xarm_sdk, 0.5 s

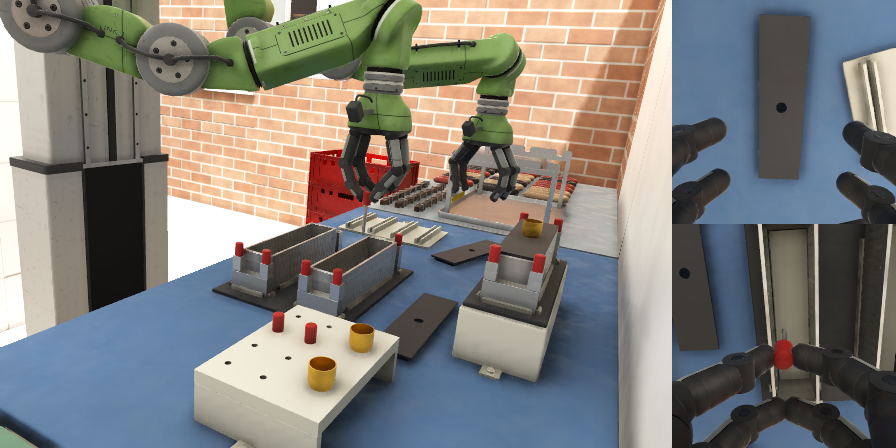R 471 59 167, 1 0 -100, -100 1 -1, 7, tips 18 -12 146, 18 12 145, -18 6 143, -18 -5 143. L 562 376 141, 0 0 -100, -96 28 0, 71, tips 19 44 146, 18 -44 147, -18 -43 147, -18 44 146. Base. Camera 793 -648 325, -46 85 -27, 87 49 8
right.set_servo_cartesian([471.0, 59.5, 166.6, -179.5, -0.2, -90.8])
right.set_gripper_position(50)
right.move_thumb(18.4, -11.6, 145.8)
right.move_index(18.4, 11.7, 145.4)
right.move_middle(-18.4, 6.0, 143.2)
right.move_ring(-18.4, -5.3, 143.4)
left.set_servo_cartesian([562.2, 376.2, 141.2, -179.8, 0.1, -106.5])
left.set_gripper_position(481)
left.move_thumb(18.5, 43.7, 146.5)
left.move_index(18.4, -43.6, 146.6)
left.move_middle(-18.4, -43.5, 146.7)
left.move_ring(-18.4, 43.6, 146.4)
base.move(0.0, 0.0, 0.0)

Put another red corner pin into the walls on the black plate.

right.set_servo_cartesian([436.5, 170.1, 150.1, -180.0, 0.0, -94.2])
right.set_gripper_position(0)
right.move_thumb(18.4, -0.2, 141.1)
right.move_index(18.4, -4.6, 137.4)
right.move_middle(-18.4, -4.6, 137.5)
right.move_ring(-18.4, 4.8, 138.8)
left.set_servo_cartesian([562.1, 376.4, 141.2, -179.8, 0.1, -106.5])
left.set_gripper_position(484)
left.move_thumb(18.5, 44.3, 146.4)
left.move_ring(-18.4, 43.7, 146.4)
base.move(0.1, 0.0, 0.0)
